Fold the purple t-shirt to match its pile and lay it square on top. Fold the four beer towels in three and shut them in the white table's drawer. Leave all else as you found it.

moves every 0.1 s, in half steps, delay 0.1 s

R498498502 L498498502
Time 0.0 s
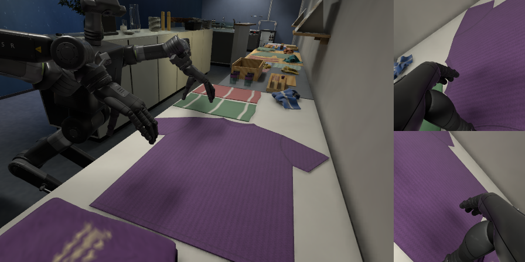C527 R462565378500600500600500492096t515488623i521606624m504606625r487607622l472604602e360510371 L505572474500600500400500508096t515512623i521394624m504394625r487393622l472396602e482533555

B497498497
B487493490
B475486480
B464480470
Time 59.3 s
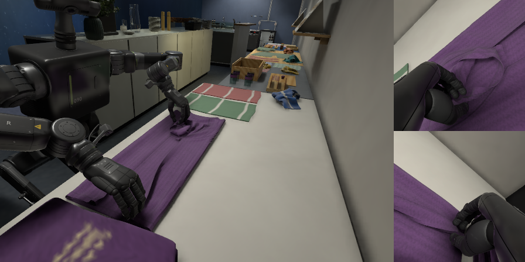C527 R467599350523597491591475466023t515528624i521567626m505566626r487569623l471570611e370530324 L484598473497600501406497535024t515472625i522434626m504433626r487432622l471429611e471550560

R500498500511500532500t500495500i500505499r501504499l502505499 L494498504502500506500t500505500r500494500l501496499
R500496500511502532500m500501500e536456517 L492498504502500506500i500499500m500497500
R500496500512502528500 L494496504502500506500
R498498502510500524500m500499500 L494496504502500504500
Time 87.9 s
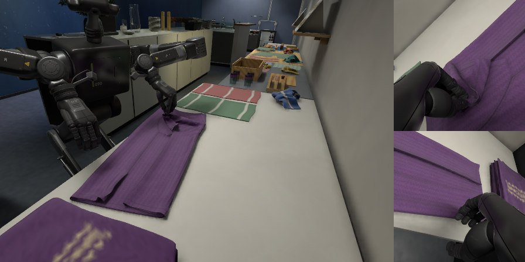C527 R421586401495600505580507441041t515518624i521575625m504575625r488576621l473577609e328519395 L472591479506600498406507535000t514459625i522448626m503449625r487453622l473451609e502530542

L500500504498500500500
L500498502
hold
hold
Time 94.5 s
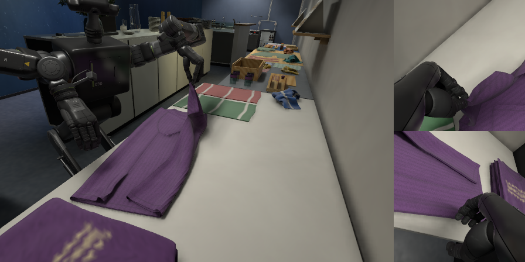C527 R421586401495600505580507441041t515518624i521575625m504575625r488576621l473577609e328519395 L498555477503600499406503535000t514459625i522448626m503449625r487453622l473451609e499518561

L462524513498500500500
L462526511
L464528511
L466530511
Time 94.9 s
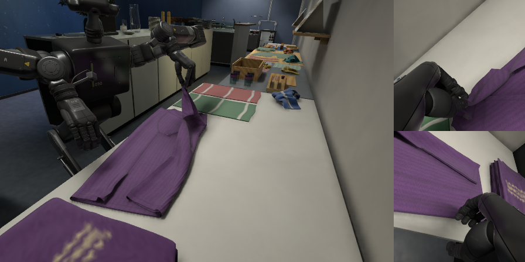C527 R421586401495600505580507441041t515518624i521575625m504575625r488576621l473577609e328519395 L490560479504600498406504535000t514459625i522448626m503449625r487453622l473451609e500519560

L466532511500500498500e502502490
L468534511e500498488
L468536511e502506484
L470536509e504512482
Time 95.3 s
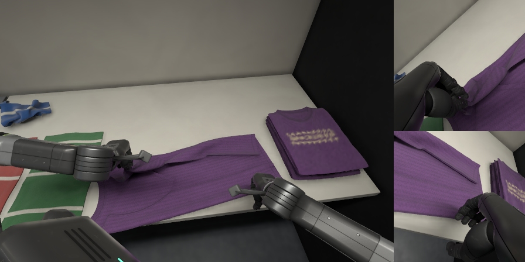C548 R544661323498600493515507599041t515518624i521575625m504575625r488576621l473577609e593594243 L444643340500600505513505401000t514459625i522448626m503449625r487453622l473451609e368595319

L505538471e516514513
L505536475
L505536475
L505538475
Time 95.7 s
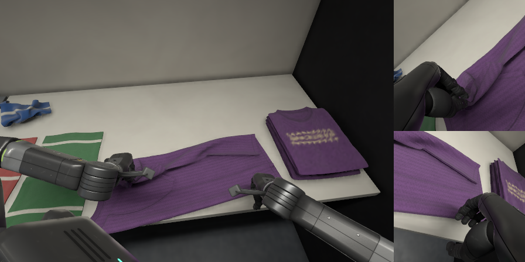C548 R544661323498600493515507599041t515518624i521575625m504575625r488576621l473577609e593594243 L446651335500600505513505401000t514459625i522448626m503449625r487453622l473451609e372598322

L504540477
L504540480
L504542480
L504538484
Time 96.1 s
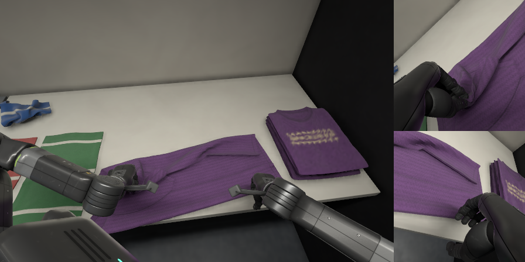C548 R544661323498600493515507599041t515518624i521575625m504575625r488576621l473577609e593594243 L447660330500600505513505401000t514459625i522448626m503449625r487453622l473451609e375602325

L502530488
L500522491e511510506
L499516493e510502503
L498508495
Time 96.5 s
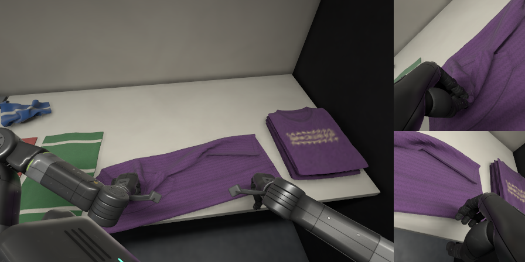C548 R544661323498600493515507599041t515518624i521575625m504575625r488576621l473577609e593594243 L448667328500600505513505401000t514459625i522448626m503449625r487453622l473451609e379606327

hold
hold
L498498499
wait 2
L501500498
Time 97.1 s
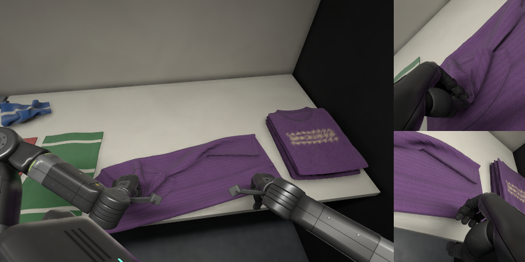C548 R544661323498600493515507599041t515518624i521575625m504575625r488576621l473577609e593594243 L448668327500600505513505401000t514459625i522448626m503449625r487453622l473451609e379606327

L502504496
L504506497
L505508496
L507510495498500499500
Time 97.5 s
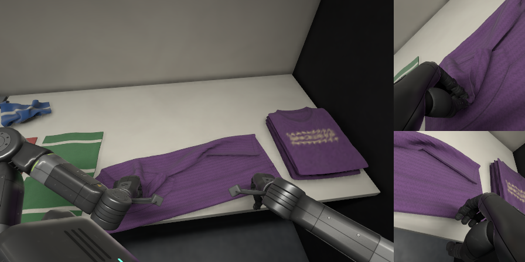C548 R544661323498600493515507599041t515518624i521575625m504575625r488576621l473577609e593594243 L449669327500600505513505401000t514459625i522448626m503449625r487453622l473451609e380606328

L510512494
L509512496497500501500
L509512496497500501500
L507510495
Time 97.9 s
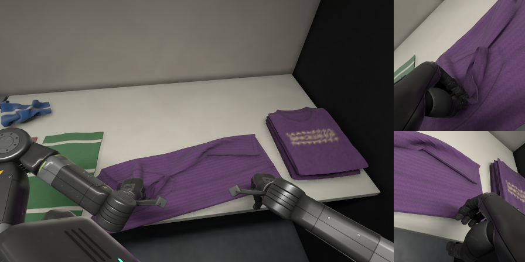C548 R544661323498600493515507599041t515518624i521575625m504575625r488576621l473577609e593594243 L451672326499600503513503401000t514459625i522448626m503449625r487453622l473451609e383608329

L505508496498500499500
L504504497
L502502496
hold
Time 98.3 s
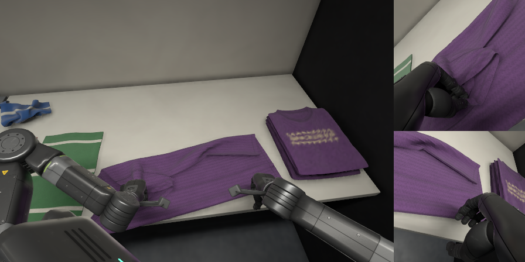C548 R544661323498600493515507599041t515518624i521575625m504575625r488576621l473577609e593594243 L453674326499600502513502401000t514459625i522448626m503449625r487453622l473451609e385610330

hold
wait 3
R500496509500498500500t500502500i500498500m500498500r500498500l500498500
R505496521501496498500t500505499m500499500
R508494534503494499500t500502500m500499500
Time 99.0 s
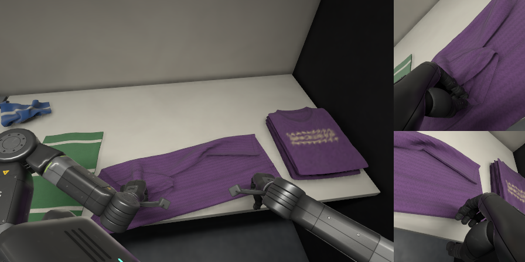C548 R544661323498600493514507599041t515519624i521574625m504575625r488575621l473577609e592594243 L453674325499600502513502401000t514459625i522448626m503449625r487453622l473451609e386610330

R512494545503492499500t500505499i500498500m500499500
R515494556503492499500t500499500i500500501
R516492566505490498500
R517492569505490498500i500501500
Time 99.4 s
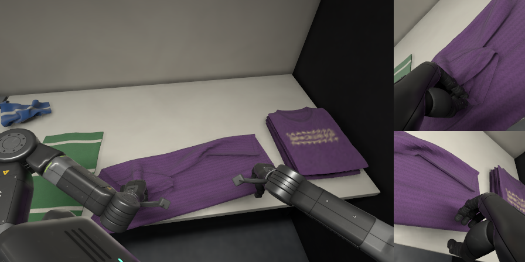C548 R547661333499600494509506599034t515523624i521572625m504573625r488574621l473575609e590590249 L453674325499600502513502401000t514459625i522448626m503449625r487453622l473451609e386610330

R517494569504490500500
R515496568504490500500
R515496568505492498500
R513496567505492498500
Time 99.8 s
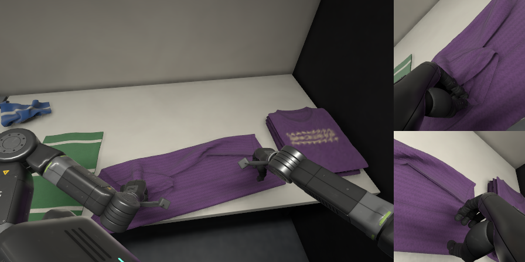C548 R551660348500600497502503600037t515521624i521573625m504573625r488574621l473575609e587588258 L453674325499600502513502401000t514459625i522448626m503449625r487453622l473451609e386610330

R512496566504494500500
R511498563504494500500
R511502563504494500500
R509514562504496500500
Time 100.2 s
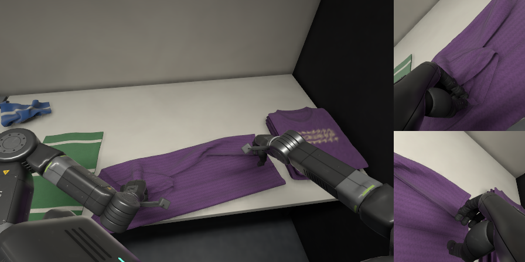C548 R554660362500600499497501600037t515521624i521573625m504573625r488574621l473575609e583588268 L453674325499600502513502401000t514459625i522448626m503449625r487453622l473451609e386610330

R507526561504496500500
R506530551 L498500499
R505528541503498499500
R503522531
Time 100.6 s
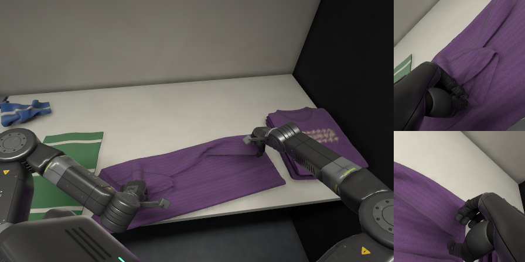C548 R556665375500600501493499600037t515521624i521573625m504573625r488574621l473575609e579592278 L453674326499600502513502401000t514459625i522448626m503449625r487453622l473451609e386610330

R502516522
R499506511
hold
hold
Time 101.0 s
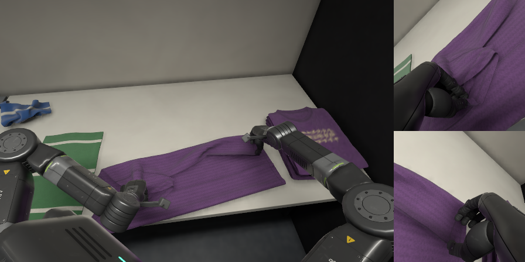C548 R557669380500600502493498600037t515521624i521573625m504573625r488574621l473575609e577595283 L453674326499600502513502401000t514459625i522448626m503449625r487453622l473451609e386610330

hold
R500502500 L498498499
R501508503
R500516504500498500500
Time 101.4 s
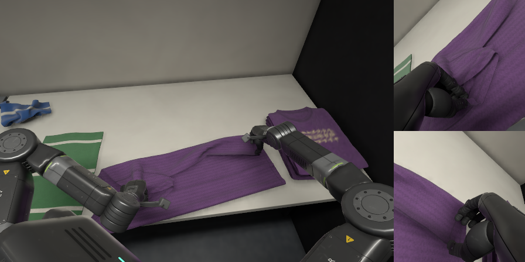C548 R557670380500600502493498600037t515521624i521573625m504573625r488574621l473575609e577596283 L453674326499600502513502401000t514459625i522448626m503449625r487453622l473451609e386610330

R501520507
R502522508
R500518509
R499516506
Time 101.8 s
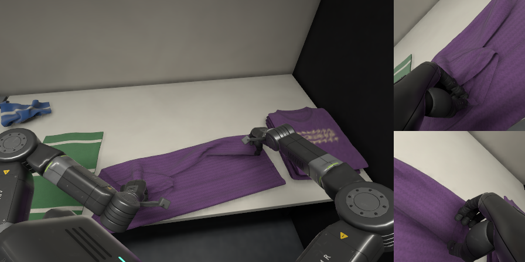C548 R557675382500600502492498600037t515521624i521573625m504573625r488574621l473575609e576598285 L453674326499600502513502401000t514459625i522448626m503449625r487453622l473451609e386610330

R500510504503500499500
R499506502
hold
hold
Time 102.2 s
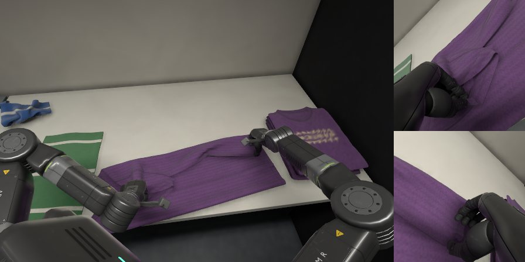C548 R557677383500600503492497600037t515521624i521573625m504573625r488574621l473575609e576600287 L453674326499600502513502401000t514459625i522448626m503449625r487453622l473451609e386610330

hold
Rt500504500i500495500m500496500r500495500l500495500
hold
Ri500495500m500495500l500495500
Rt500503500i500495500m500495500r500495500l500495500
Rt500503500i500495500l500495500
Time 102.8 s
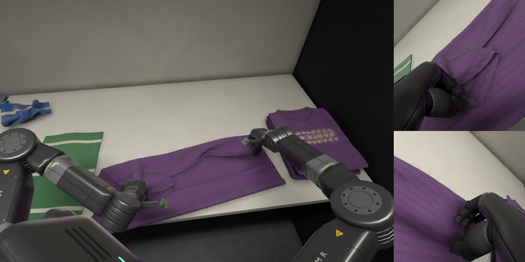C548 R557677383500600503492497600029t515524624i521568625m504569625r488569621l473571609e576600287 L453674326499600502513502401000t514459625i522448626m503449625r487453622l473451609e386610330

Rt500503500i500495500m500495500r500495500l500495500
Rt500503500i500495500m500495500r500495500l500495500
Rt500504500i500495500m500495500r500495500l500495500
Ri500494500m500495500r500495500l500495500
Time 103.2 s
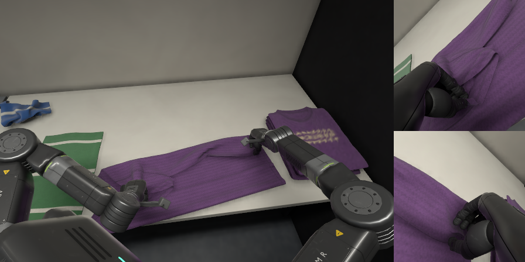C548 R557677383500600503492497600021t515527624i521563626m504563625r488564621l472564609e576600287 L453674326499600502513502401000t514459625i522448626m503449625r487453622l473451609e386610330

Rt500504500i500494500m500495500r500495500l500495500
Rt500504500i500494500m500495500r500495500l500495500
Rt500504500i500494500m500495500r500495500l500495500
Rt500504500i500493499m500495500r500495500l500495500
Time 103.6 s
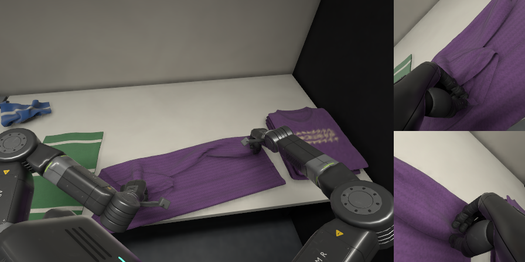C548 R557677383500600503492497600010t515531624i521556626m504557625r488557622l472558609e576600287 L453674326499600502513502401000t514459625i522448626m503449625r487453622l473451609e386610330

Rt500505500i500493499m500495500r500495500l500495500
Rt500505500i500494498m500495500r500495500l500494500
Rt500506500m500495500r500495500
Rt500507500m500495500r500496500
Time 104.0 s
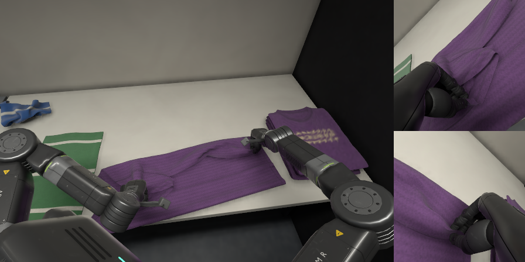C548 R557677383500600503492497600002t515534625i521551626m504551626r488551622l472552609e576600287 L453674326499600502513502401000t514459625i522448626m503449625r487453622l473451609e386610330

Rt500509498m500497499
Rt502523491i498488495m501493496
Rt504536483i497481492m501489494
Rt504539480i497479490m502488493
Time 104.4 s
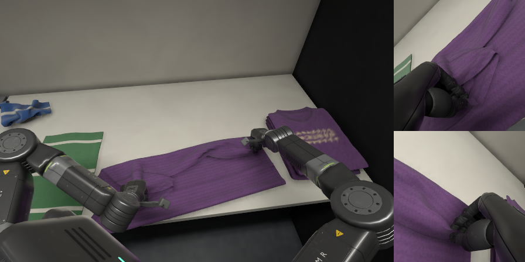C548 R557677383500600503492497600000t515536625i521550625m504550626r488547622l472549609e576600287 L453674326499600502513502401000t514459625i522448626m503449625r487453622l473451609e386610330

Rt505537481
Ri497479489
hold
hold
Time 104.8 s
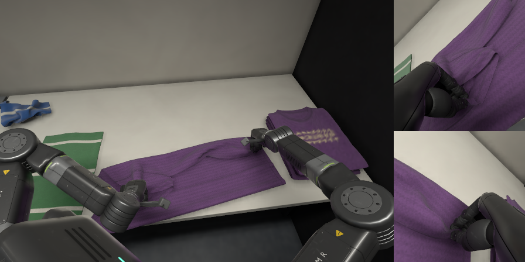C548 R557677383500600503492497600000t515539624i522551626m502547625r488547622l472549609e576600287 L453674326499600502513502401000t514459625i522448626m503449625r487453622l473451609e386610330

hold
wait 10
R498494499 L498492499
R500492500 L497484501
R500488500500498500500 L495474502
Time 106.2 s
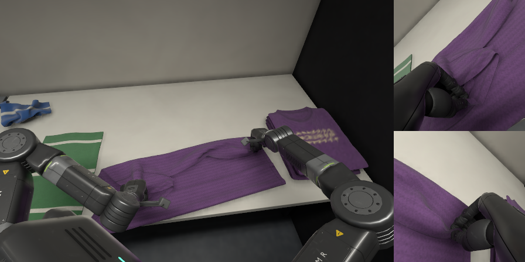C548 R557676383500600503492497600000t515540624i521551626m502548625r488547622l472549609e576600287 L453673326499600502513502401000t514459625i522448626m503449625r487453622l473451609e386610330

R499484502 L494466503
R500480504500496500500 L494456506
R500478504i497477489 L492450510
R500480504499496502500 L493450512e477468487
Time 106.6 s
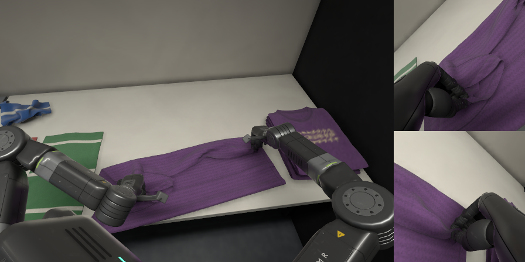C548 R558674384500600503490497599000t515540624i521551626m502548625r488547622l472549609e576600286 L452666327499600502513502401000t514459625i522448626m503449625r487453622l473451609e383606328

R500480504 L492452514499502497500e475472484
R499480506498498499500 L492454514e476478485
R499482506498498499500 L491456516e481478485
R498480508500498500500 L490456518e480482487
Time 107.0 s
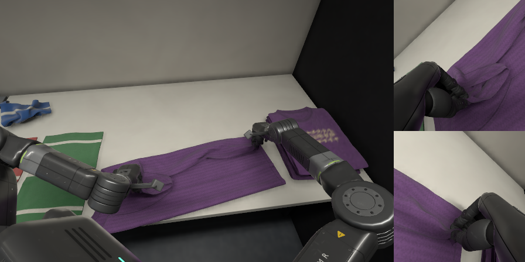C548 R558670386500600501488498599000t515540624i522551626m502548625r488547622l472549609e576600287 L451656330501600502512502401000t514459625i522448626m503449625r487453622l473451609e378600325

R499484506500498500500 L491456520
R499484506 L490460522
R498484508500498500500 L491460525
R497484510500496500500 L490462526
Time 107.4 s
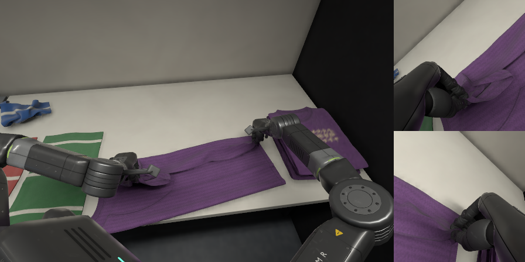C548 R558667387499600501487499599000t515540624i522551626m502548625r488547622l472549609e575600288 L449648335501600502512502401000t514459625i522448626m503449625r487453622l473451609e374597323

R497486510 L491462529500498500500
R497486510498498499500 L489464533
R497486510 L490464535498500499500
R499486511 L489466537
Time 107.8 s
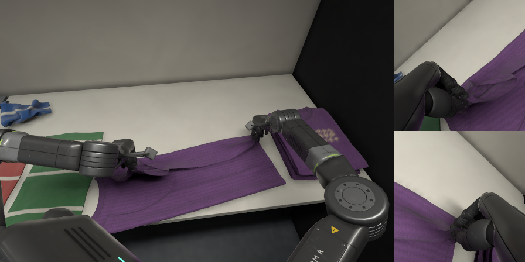C548 R558665390500600500485500599000t515540624i522551626m502548625r488547622l472549609e573601290 L447640341500600501512501401000t514459625i522448626m503449625r487453622l473451609e371595321

R499488511500498500500 L489468537
R497490510 L490472535500500500500
R498492508 L492478532
R499492506 L494484524e497494496
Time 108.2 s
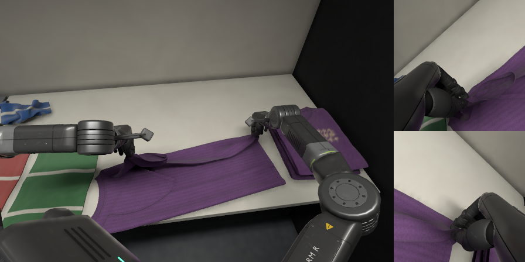C548 R558663392499600500484500599000t515540624i522551626m502548625r488547622l472549609e571602292 L445635349501600500512500401000t514459625i522448626m503449625r487453622l473451609e369595319

R498494504 L494486515
R497494501
L497498501
hold
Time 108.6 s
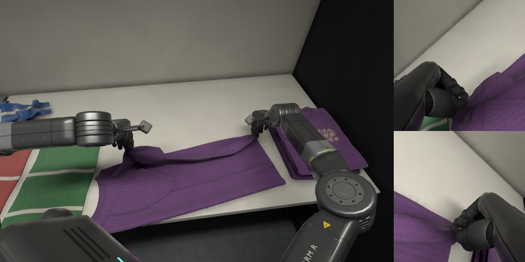C548 R558662393499600500484500599000t515540624i522551626m502548625r488547622l472549609e570602293 L445633352501600500512500401000t514459625i522448626m503449625r487453622l473451609e369594319

hold
hold
hold
R498498495 B501499501
R500498491 L498498495 B502498502
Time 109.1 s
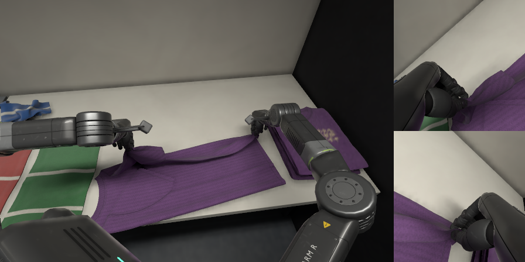C548 R558662393499600500484500599000t515540624i522551626m502548625r488547622l472549609e570602293 L445633353501600500512500401000t514459625i522448626m503449625r487453622l473451609e369594319

R501498489 L498498495 B502497503
R501498487498502499500 L498498492500502500500 B503496504
R501496482 L496496491 B505495505
R500496479500504500500 L496496491500504500500 B506494506
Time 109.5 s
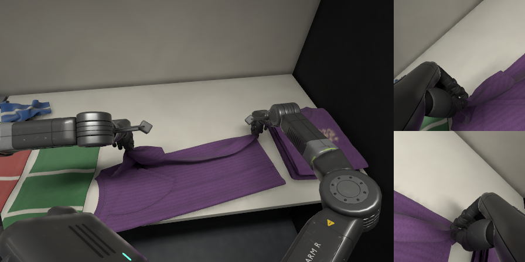C548 R558662393500600500484500599000t515540624i522551626m502548625r488547622l472549609e572601293 L445633352501600500512500401000t514459625i522448626m503449625r487453622l473451609e369594319

R501498478 L497498489 B506493507
R501498473500504500500 L498498487500504500500 B507493509
R501496469500504500500 L496498486500504500500 B508492510
R500496470501504498500 L494498485500504500500 B508491510
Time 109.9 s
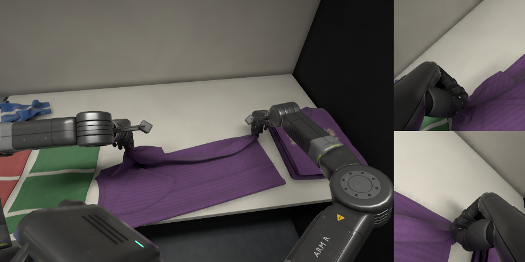C548 R558662393500600500484500599000t515540624i522551626m502548625r488547622l472549609e577598294 L445633353501600500512500401000t514459625i522448626m503449625r487453622l473451609e369594318

R499498468500504500500 L493498484500504500500 B509490511
R501498464500504500500 L495498484500504500500 B510489511
R501496464500504500500 L495498484500506500500 B510489512
R502498462500506500500 L495498484500506500500 B510488512
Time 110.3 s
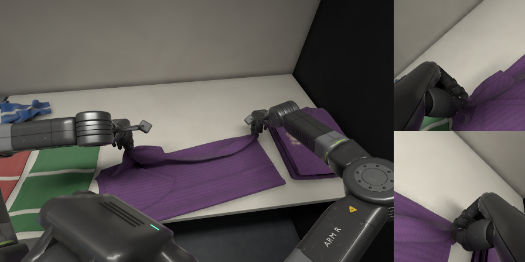C548 R558662394500600500484500599000t515540624i522551626m502548625r488547622l472549609e583595297 L445633353501600500512500401000t514459625i522448626m503449625r487453622l473451609e369594318

R500498459498506499500 L492498482500506500500 B511488513
R500496459500506500500 L493498480500506500500 B511488513
R501498462500506500500 L494498483 B511488513
R502498460 L492498482500504500500 B511488513
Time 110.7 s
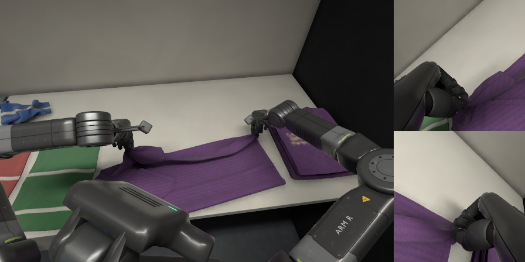C548 R558662394500600500484500599000t515540624i522551626m502548625r488547622l472549609e589592299 L445633352501600500512500401000t514459625i522448626m503449625r487453622l473451609e369595316

R501496462498504499500 L494498483500506500500 B511488513
R501496462498506499500 L494498483500506500500 B511488513
R501496462500506500500e516500475 L494498483500506500500 B511489513
R501498464500506500500 L494498483500504500500e490498490 B510489512
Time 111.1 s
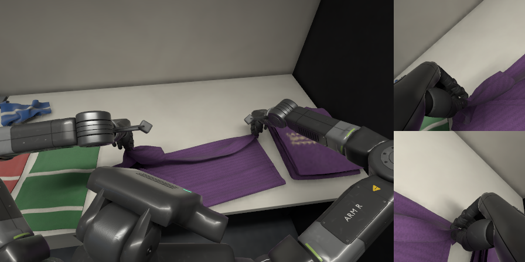C548 R557662394500600500484500599000t515540624i522551626m502548625r488547622l472549609e596590303 L445633353500600500512500401000t514459625i522448626m503449625r487453622l473451609e369595315

R499498465 L493498484500504500500 B509489511
R500496466500504500500 L495496484500504500500 B509490511
R502498467 L495498484498504499500 B509491510
R499498472500504500500 L493498487500504500500 B508492509
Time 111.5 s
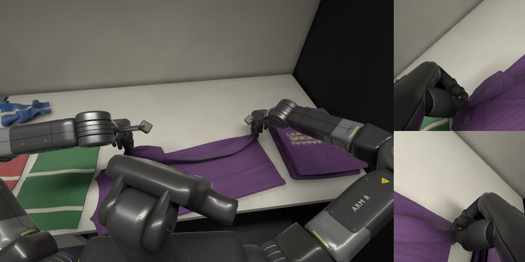C548 R557662394500600500484500599000t515540624i522551626m502548625r488547622l472549609e602589306 L445633352500600500513500401000t514459625i522448626m503449625r487453622l473451609e370595313

R497498476500504500500 L492498489500504500500 B507492508
R499498477 L495498488500504500500 B506493508
R503496479500502500500 L497498489 B505494507
R501496482 L496498491500502500500 B504495505
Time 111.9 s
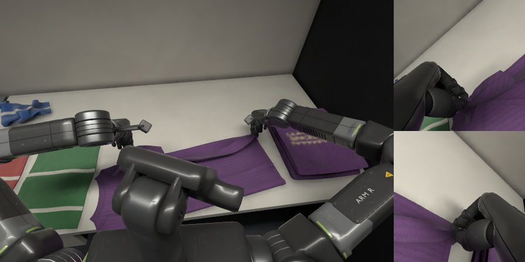C548 R557662394500600500483500599000t515540624i522551626m502548625r488547622l472549609e606590309 L444633353500600500512500401000t514459625i522448626m503449625r487453622l473451609e370596312

R499498486500502500500 L497498494 B504496504
R499498490 L498498495 B503498503
B501499502
R497496496
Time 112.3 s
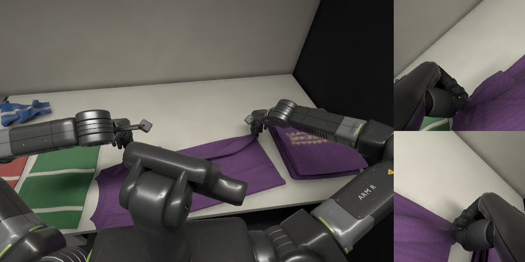C548 R557663394500600500483500599000t515540624i522551626m502548625r488547622l472549609e608590311 L444633353500600500513500401000t514459625i522448626m503449625r487453622l473451609e370596312

hold
L497498496
hold
hold
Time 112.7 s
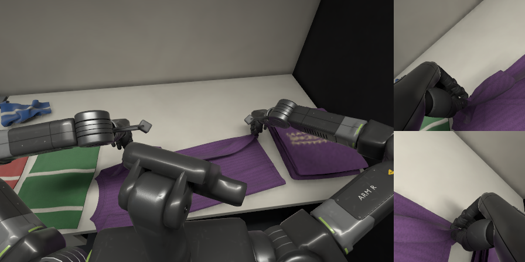C548 R557662394500600500483500599000t515540624i522551626m502548625r488547622l472549609e608590311 L444633352500600500513500401000t514459625i522448626m503449625r487453622l473451609e370596311

hold
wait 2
R500496500 L498494504
R498496504 L496490511
R498494508500498500500 L496486520
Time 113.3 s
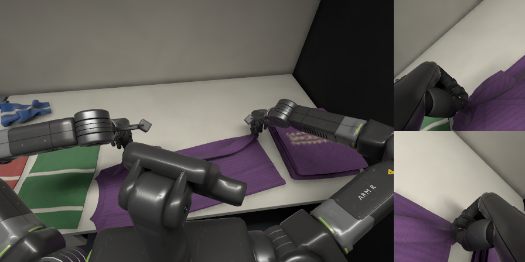C548 R557662394500600500483500599000t515540624i522551626m502548625r488547622l472549609e608590311 L444632353500600500513500401000t514459625i522448626m503449625r487453622l473451609e370596311

R497492510 L494484527500498500500
R498492512500498500500 L491482534
R498492512 L489480540
R499492515500498500500 L490482543502498501500
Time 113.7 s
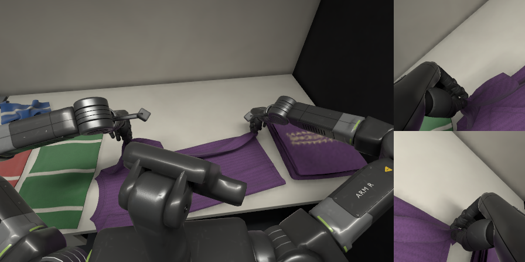C548 R557661397500600500482500598000t515540624i522551626m502548625r488547622l472549609e607589312 L442629360500600499514499401000t514459625i522448626m503449625r487453622l473451609e371596312

R499492515 L490484543
R499494515501498498500 L490486543
R497494514503496499500 L490486543500498500500
R497496514 L488490542
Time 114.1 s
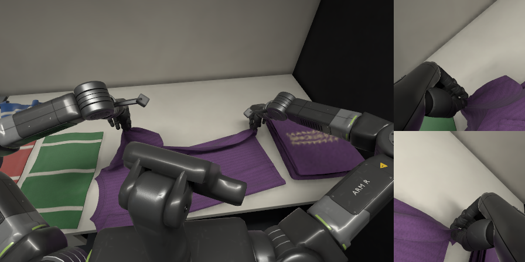C548 R556660400500600500480500598000t515540624i522551626m502548625r488547622l472549609e605589315 L441626369500600500515500401000t514459625i522448626m503449625r487453622l473451609e372596314

R498496512 L490492543e507500508
R498496512 L490496543503498499500e508496507
R498496512500498500500 L490496543
R498498512 L488500542
